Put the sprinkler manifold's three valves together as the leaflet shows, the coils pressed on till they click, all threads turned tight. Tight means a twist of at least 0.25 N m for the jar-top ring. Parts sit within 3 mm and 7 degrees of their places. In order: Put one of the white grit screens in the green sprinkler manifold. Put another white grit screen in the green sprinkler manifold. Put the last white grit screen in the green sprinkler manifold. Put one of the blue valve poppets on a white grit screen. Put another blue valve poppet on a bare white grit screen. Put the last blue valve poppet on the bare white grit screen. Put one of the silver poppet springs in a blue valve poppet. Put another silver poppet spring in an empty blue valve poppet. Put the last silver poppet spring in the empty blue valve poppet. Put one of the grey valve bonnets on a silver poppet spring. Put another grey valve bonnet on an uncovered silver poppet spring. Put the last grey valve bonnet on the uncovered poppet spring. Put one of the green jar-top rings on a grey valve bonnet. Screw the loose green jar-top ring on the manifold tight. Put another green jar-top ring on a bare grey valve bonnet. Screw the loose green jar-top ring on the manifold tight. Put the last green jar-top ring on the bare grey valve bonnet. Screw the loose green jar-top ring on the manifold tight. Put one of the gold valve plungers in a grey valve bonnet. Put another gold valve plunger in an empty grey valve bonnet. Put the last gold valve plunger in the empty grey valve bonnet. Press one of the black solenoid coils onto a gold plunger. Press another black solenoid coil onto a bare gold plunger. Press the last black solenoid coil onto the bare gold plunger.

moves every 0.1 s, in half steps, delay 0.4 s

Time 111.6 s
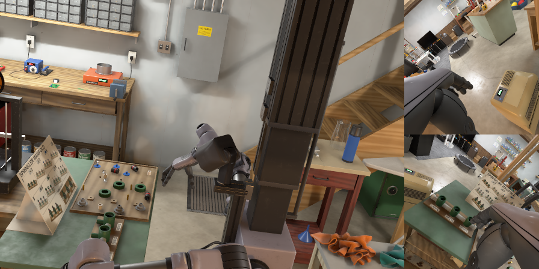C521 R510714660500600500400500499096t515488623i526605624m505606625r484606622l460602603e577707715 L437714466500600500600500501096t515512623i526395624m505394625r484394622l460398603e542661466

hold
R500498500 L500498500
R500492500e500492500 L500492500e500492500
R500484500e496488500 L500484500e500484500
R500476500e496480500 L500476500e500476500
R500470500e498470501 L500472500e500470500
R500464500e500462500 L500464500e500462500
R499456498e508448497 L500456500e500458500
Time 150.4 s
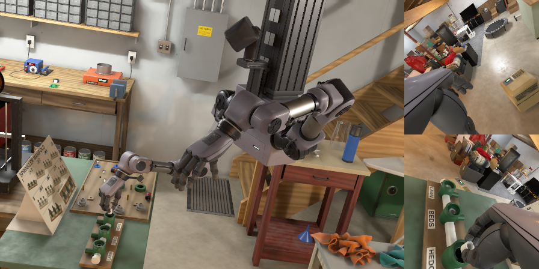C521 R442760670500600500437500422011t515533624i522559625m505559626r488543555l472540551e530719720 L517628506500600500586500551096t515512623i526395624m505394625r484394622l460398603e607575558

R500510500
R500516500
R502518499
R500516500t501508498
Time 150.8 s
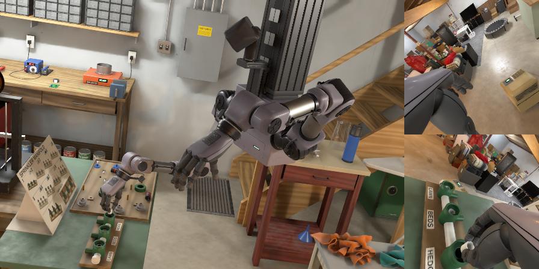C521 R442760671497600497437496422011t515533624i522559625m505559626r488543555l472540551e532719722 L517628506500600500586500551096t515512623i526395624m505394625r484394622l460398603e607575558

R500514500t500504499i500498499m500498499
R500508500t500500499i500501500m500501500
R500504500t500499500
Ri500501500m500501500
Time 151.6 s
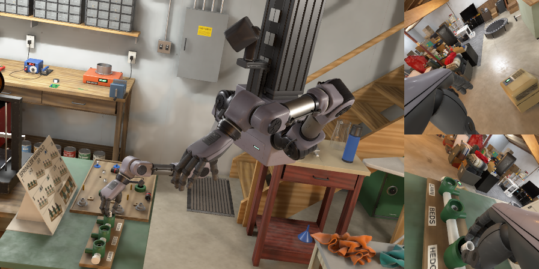C521 R442765671496600497437495422014t515532624i522561625m505560626r488543555l472540551e533719722 L517628506500600500586500551096t515512623i526395624m505394625r484394622l460398603e607575558

Rt500491501i501506500r500497506l500499504
R501500502t500496501i500500501m500499500r500498509l501498507
R502492518t500499501i500499500m500499500
R503482541500504500500t500504499i500496499m500497499r500500502l500499502
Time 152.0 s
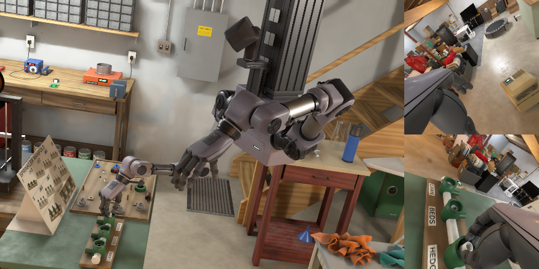C521 R442764671496600497437495422018t515531623i522564625m505564625r488543556l472540552e533719722 L517628506500600500586500551096t515512623i526395624m505394625r484394622l460398603e607575558

R500486577502506499500t500508498i500495498m500497499r500500497l500500498
R499500605501508497500i500496499m500497499r500500497
R498510625501510497500t500497502i500500501m500500501r500500502l500500502
R499512631501510497500t500495502i500503501
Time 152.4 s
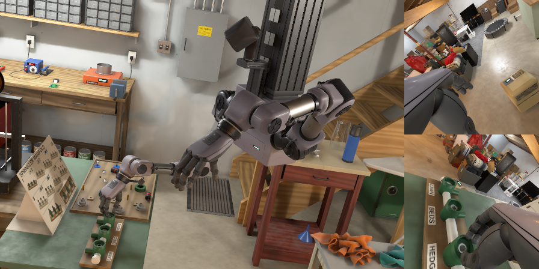C521 R442763673496600497437495423023t515528624i522566626m505566625r489540565l473538559e533719723 L517628506500600500586500551096t515512623i526395624m505394625r484394622l460398603e607575558

R500510629502510499500t500501500i500499500m500499500r500500501l500500501
R499510631503510498500t500499500i500501500m500501500r500500501l500500501
R499512631503510498500m500500501
R499512627501510497500i500501501m500500501
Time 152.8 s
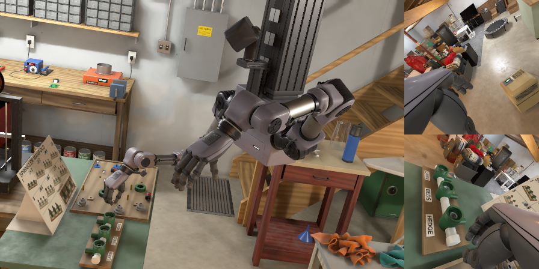C521 R442763695498600498432497427016t515532623i522563625m505564625r489540564l473538558e533715744 L517628506500600500586500551096t515512623i526395624m505394625r484394622l460398603e607575558

R501512630501512497500
R499510627502512499500
R499512627502510499500
R500512629500510500500
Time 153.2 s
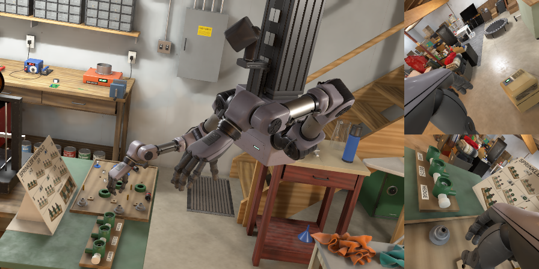C521 R442765721499600500427499432019t515531624i522564625m505565625r489540566l473538560e532700769 L517628506500600500586500551096t515512623i526395624m505394625r484394622l460398603e607575558

R498512630500510500500
R498512630500510500500
R500512629500510500500
R500512629502510499500
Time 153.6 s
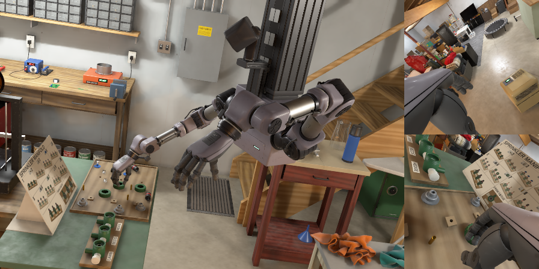C521 R442768748500600500422500437019t515530624i522564626m505564626r489540566l473538560e529682784 L517628506500600500586500551096t515512623i526395624m505394625r484394622l460398603e607575558

R499510627502510499500
R498508618500510500500
R500512600500508500500
R501516568
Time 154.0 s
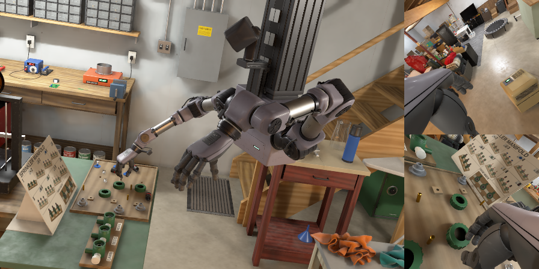C521 R442771775500600500418500443019t515530624i522564626m505564626r489540566l473538560e523670789 L517628506500600500586500551096t515512623i526395624m505394625r484394622l460398603e607575558

R502514537
hold
hold
hold
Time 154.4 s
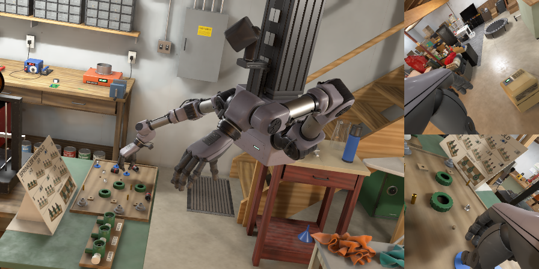C521 R442773797500600500414500448019t515530624i522564626m505564626r489540566l473538560e518673786 L517628506500600500586500551096t515512623i526395624m505394625r484394622l460398603e607575558

R500508500
R500518500
R502524499
R502522499t500501501i500496500m500498500
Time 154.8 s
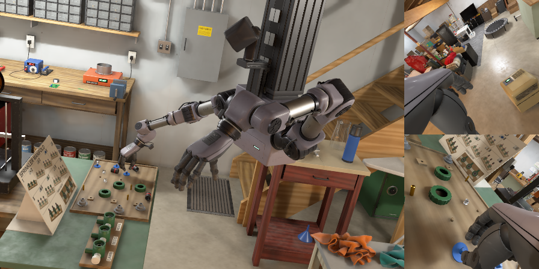C521 R442774801500600500414500448019t515530624i522564626m505564626r489540566l473538560e516676783 L517628506500600500586500551096t515512623i526395624m505394625r484394622l460398603e607575558

R500514500t500504501i499493500m500494500
R500510500i499493499
Rt500506500i499493500m500494500
R500502500t500506500i499494500m500494500
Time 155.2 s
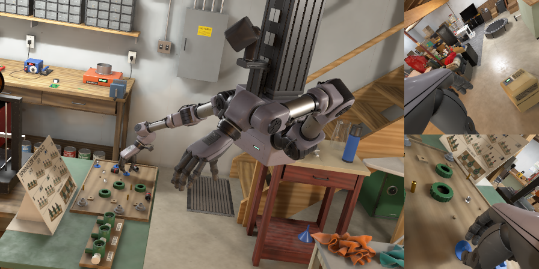C521 R442777801500600500414500448019t515530624i522564626m505564626r489540566l473538560e514680780 L517628506500600500586500551096t515512623i526395624m505394625r484394622l460398603e607575558

Rt500506500i499494500m500494500
Rt500502499i500496499m500497499
Rt501507497i500495498r500500499l500500499
Rt501510497i500495498m500498498r500500497l500500497
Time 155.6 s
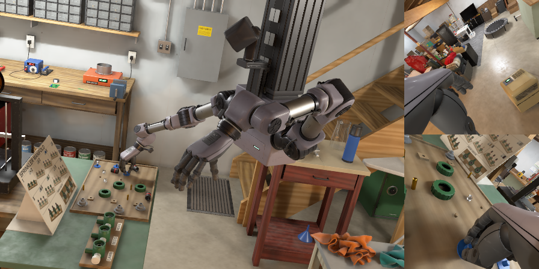C521 R442779801500600500414500448006t515535625i521556626m505557626r489540566l473538560e512682777 L517628506500600500586500551096t515512623i526395624m505394625r484394622l460398603e607575558

Rt501508498i500497499m500499499
Ri500496498r500500497
R501498497t501506498r500500497l500500498
R500484481500498500500l500500498
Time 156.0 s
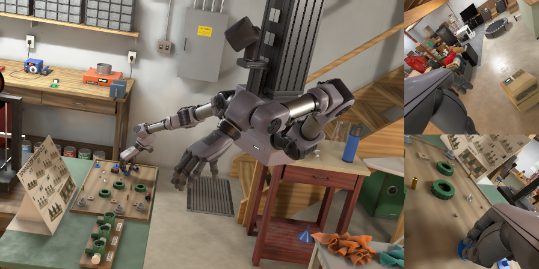C521 R442779801500600501414500448003t515536625i521554626m505554625r489540565l473538559e512682777 L517628506500600500586500551096t515512623i526395624m505394625r484394622l460398603e607575558

R498468461500494500500
R499464422500488500500r500501499l500501498
R500470383498484501500m500498499
R503476362497482499500t501507498i500495499m500497499r500501499
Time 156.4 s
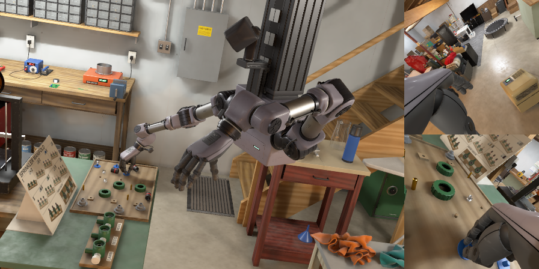C521 R442779800500600500414500448002t515537625i521554626m505555625r489540561l473538556e513682777 L517628506500600500586500551096t515512623i526395624m505394625r484394622l460398603e607575558

R501476361497480499500t501508498r500501498l500500499
R499474358498480501500t501507498
R500476360498480501500t501506498m500498499
R500476357498480501500
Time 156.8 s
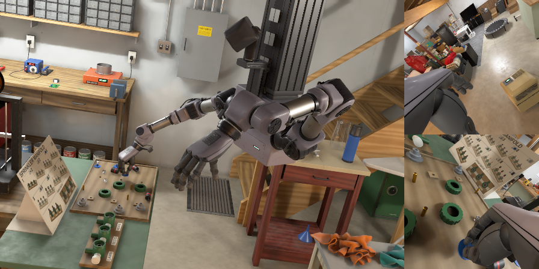C521 R442772782500600501419500441002t515537625i521554626m505554625r488541560l473539554e520672787 L517628506500600500586500551096t515512623i526395624m505394625r484394622l460398603e607575558

R500476360500480500500r500500501
R499476362500480500500
R499478362498480501500
R500480360498480501500
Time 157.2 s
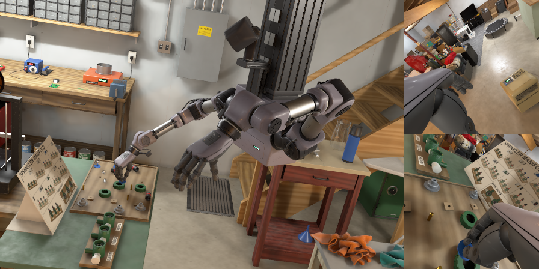C521 R442767754500600500428500430002t515537624i521554626m505554625r488542558l473539553e524672788 L517628506500600500586500551096t515512623i526395624m505394625r484394622l460398603e607575558

R501482359500480500500
R501484361500480500500
R500486360500480500500
R500488357500480500500
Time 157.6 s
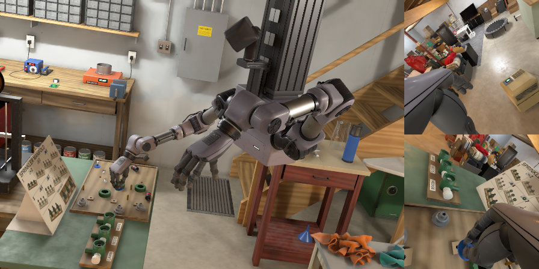C521 R442762725500600500439500421002t515537624i521554626m505554625r488542559l473539553e526688779 L517628506500600500586500551096t515512623i526395624m505394625r484394622l460398603e607575558

R499490362500480500500
R501492361499480498500
R501494361500480500500
R501494361500480500500
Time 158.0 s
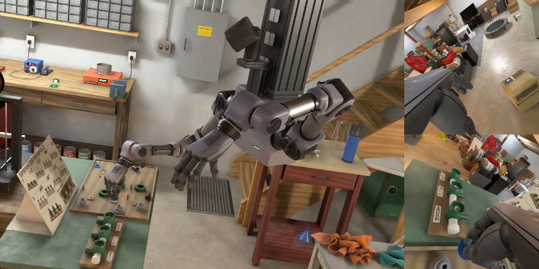C521 R442759696500600500451500413002t515537624i521554626m505554625r488542559l473539553e526707755 L517628506500600500586500551096t515512623i526395624m505394625r484394622l460398603e607575558

R501494359500480500500
R500494357500480500500
R500494364500482500500t501507498
R501498361500480500500
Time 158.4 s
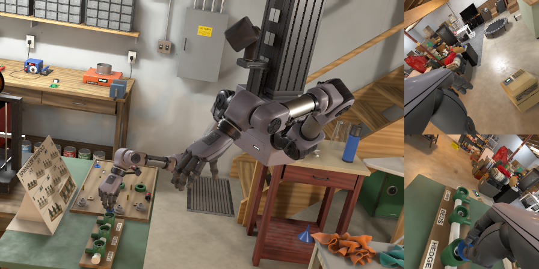C521 R442758668500600500463500407002t515537624i521554626m505554625r488542559l473539553e524716725 L517628506500600500586500551096t515512623i526395624m505394625r484394622l460398603e607575558

R501504369501482502500i500495498
R500516390499488503500t502508498i500494498r500500499
R500524426l500501499
R500524464
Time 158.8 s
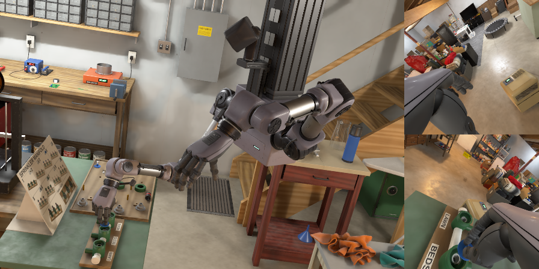C521 R442757639500600500477500403002t515537624i521554626m505554625r488542559l473539553e520713697 L517628506500600500586500551096t515512623i526395624m505394625r484394622l460398603e607575558

R501510487500500500500m500497499r500500499
hold
hold
hold
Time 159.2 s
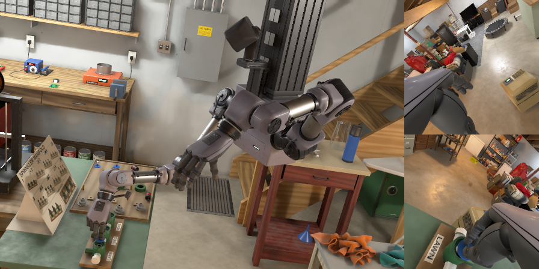C521 R443760619500600500484500401002t515537624i521554626m505554625r488542558l472539553e515704680 L517628506500600500586500551096t515512623i526395624m505394625r484394622l460398603e607575558

R498504501
R498508501
R500510500
R501510502
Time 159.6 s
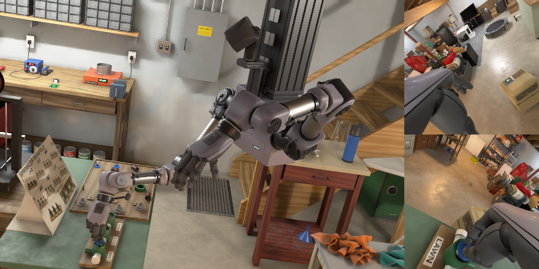C521 R443761618500600500484500401002t515537625i521554626m505554625r488542558l472540552e515703678 L517628506500600500586500551096t515512623i526395624m505394625r484394622l460398603e607575558

R501510502
R500512500
R500512500
R500510500t500506498i500495498m500498499
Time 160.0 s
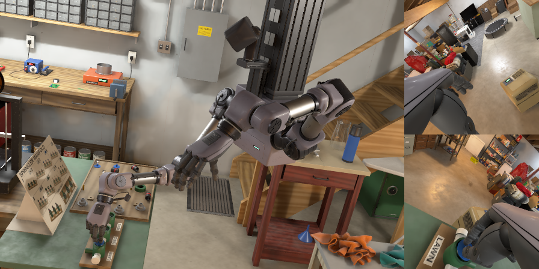C521 R443762618500600500484500401002t515537625i521554626m505554625r488542558l472540552e514703679 L517628506500600500586500551096t515512623i526395624m505394625r484394622l460398603e607575558

R500508500t500503499i500498499m500499499
R500506500t500499500i500501500m500501500
hold
Ri500501500m500501500
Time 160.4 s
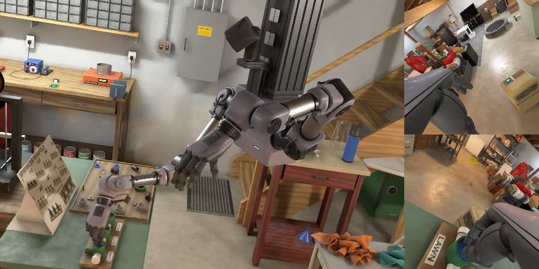C521 R443765618500600500484500401002t516537625i521554626m505554625r488542558l472540552e514703679 L517628506500600500586500551096t515512623i526395624m505394625r484394622l460398603e607575558

R500500500t500499500i500501500m500501500
Rt500498500i500502500m500503500
Rt500494500i501507500m500506500r500499502l500499501
Ri501509500m500507500r500499505l500499504
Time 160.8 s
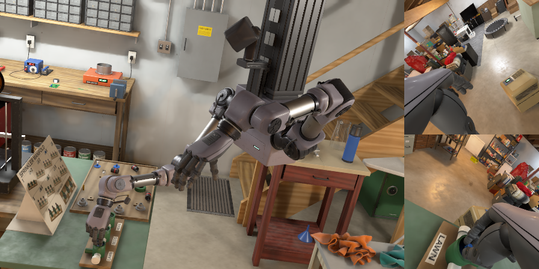C521 R443766618500600500484500401004t515536625i521555626m505555626r488542558l472540552e514703679 L517628506500600500586500551096t515512623i526395624m505394625r484394622l460398603e607575558

Rt500493500i501508499m500507500r500499506l500499505
R500498500t500492501i501508500m500507502r500499505l500499505
R501482509500506500500t500488501i501511500m500511502r500499503
R504464524500512500500t500489501m500510502r500500502l500499502
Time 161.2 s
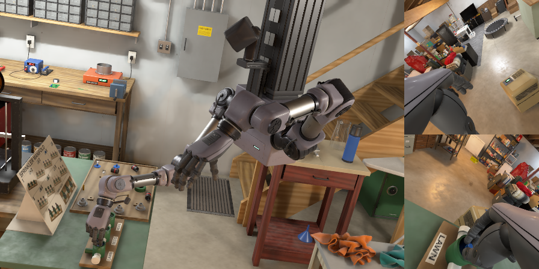C521 R443766618500600500484500401006t515535624i521556626m505556625r488542558l472539552e514703679 L517628506500600500586500551096t515512623i526395624m505394625r484394622l460398603e607575558

R508466559500532500500t500493500i500502500m500503500
R507480596500554500500t500502500i500497501m500497500r500500501
R513500623502566499500t500506500i500496501
R513502627500568500500i500497500
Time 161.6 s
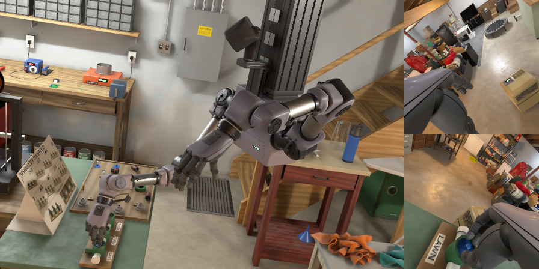C521 R443763620500600500482500402024t515528624i522567625m505566626r489540565l473538558e515704679 L517628506500600500586500551096t515512623i526395624m505394625r484394622l460398603e607575558

R513502630500572500500i500498500
R514504629500572500500m500499500
R511502627500570500500
R512502628502570499500
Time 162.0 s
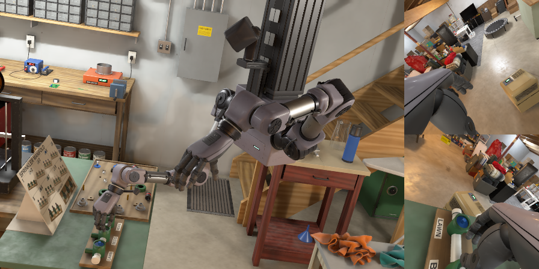C521 R444759639500600500447500415022t515528624i522565625m505565626r489540566l473537559e527714690 L517628506500600500586500551096t515512623i526395624m505394625r484394622l460398603e607575558

R511502631502572499500
R513502630502572499500
R513502630503572501500
R512502628503572501500
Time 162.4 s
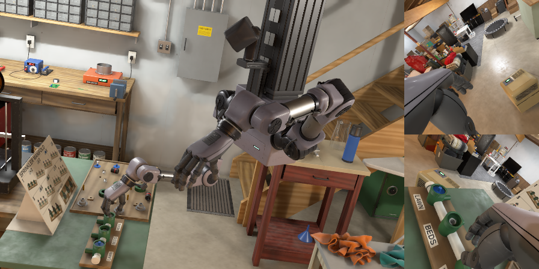C521 R447760666500600499413500451020t515529624i522564625m505564626r489540566l473537559e541720706 L517628506500600500586500551096t515512623i526395624m505394625r484394622l460398603e607575558

R512504628500570500500
R511502631500570500500
R511502631502572499500
R511502631503574501500
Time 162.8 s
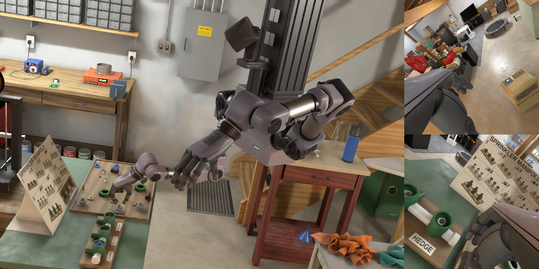C521 R450760692500600500400500499019t515529624i522564625m505564626r489540566l473537559e548721722 L517628506500600500586500551096t515512623i526395624m505394625r484394622l460398603e607575558

R512502628503572501500
R513502630502570499500
R510502629502570499500
R512502633502572499500
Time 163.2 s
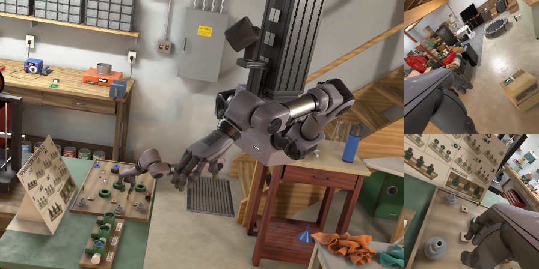C521 R452760718500600499412501548019t515529624i522564625m505564626r489540566l473537559e549718740 L517628506500600500586500551096t515512623i526395624m505394625r484394622l460398603e607575558

R513502630502572499500
R511500631502572499500
R510500629501572497500
R513500630501572497500
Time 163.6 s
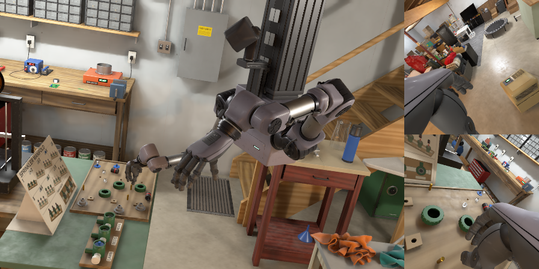C521 R455761745500600499445500584019t515529624i522564625m505564626r489540566l473537559e544710758 L517628506500600500586500551096t515512623i526395624m505394625r484394622l460398603e607575558

R513500630502570499500
R513500627502566499500
R512498626502546499500
R511496627
